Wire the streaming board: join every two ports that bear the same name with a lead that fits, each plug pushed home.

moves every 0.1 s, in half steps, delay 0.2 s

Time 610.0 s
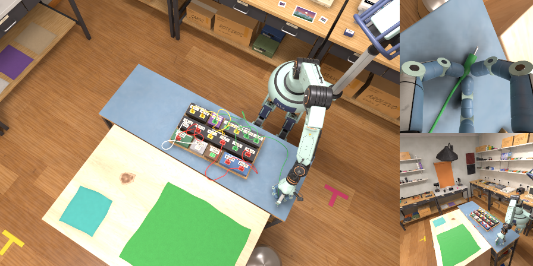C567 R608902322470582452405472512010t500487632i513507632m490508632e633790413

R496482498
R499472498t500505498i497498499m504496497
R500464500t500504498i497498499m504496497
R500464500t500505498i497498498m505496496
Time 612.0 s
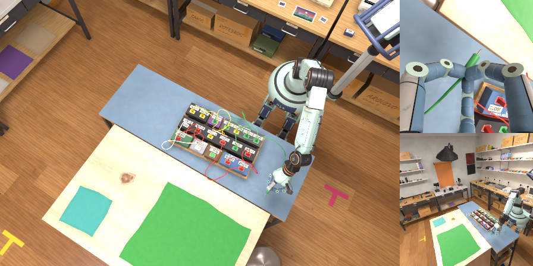C567 R593875332463586465415485551001t500491633i505503630m492507633e631776426

R452482530500532484500t500515489i486491487m518487483
R452482530500532484500t500515488i485491486m519487482
R452484530501534482500t500516488m519486481
R455484530501534482500t500516487i484490485m520486480
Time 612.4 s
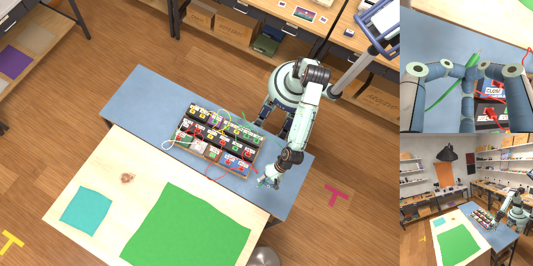C567 R583870339466591475430493571001t500491633i505503630m492507633e627775429

R452486530500532480500t500517487i483490484m521485479
R452488530500530480500
R452490533500530480500
R453492531497532480500t500517486i483489483m521485478
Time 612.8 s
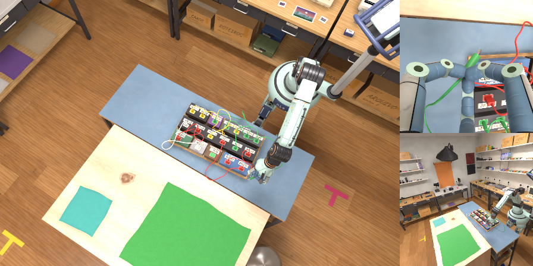C567 R573867346474595482449502586001t500491633i504503630m492507633e622775430

R453492531497532480500
R453494531498528478500
R451494531497528477500
R449494532496528475500
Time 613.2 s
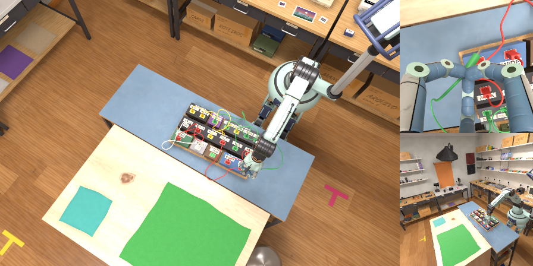C567 R563865353485598485471510595001t500492633i504503630m492507634e615777432

R450496534493528475500
R452498533493528475500
R453500534493526475500
R453502534492524473500
